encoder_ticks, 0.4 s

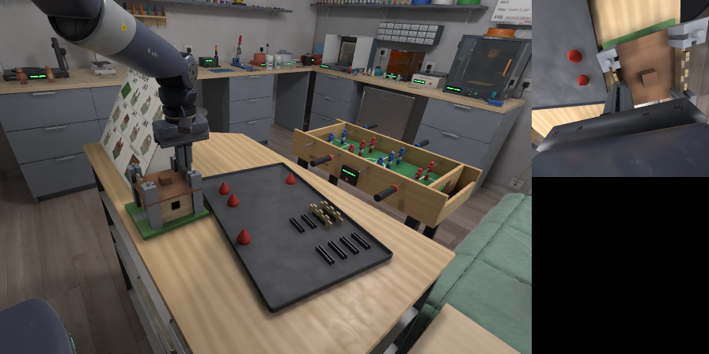R joints -36 40 75 0 66 -54, 465 297 107, -1 0 -100, -100 0 1, 3. Torso joints 444. Base. Camera 238 -267 429, 56 66 -50, 78 -62 6
1637,2499,2903,2050,2793,1436,3,444,0,0,2048

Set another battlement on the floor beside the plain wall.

1637,2499,2902,2049,2794,1436,17,444,0,0,2048
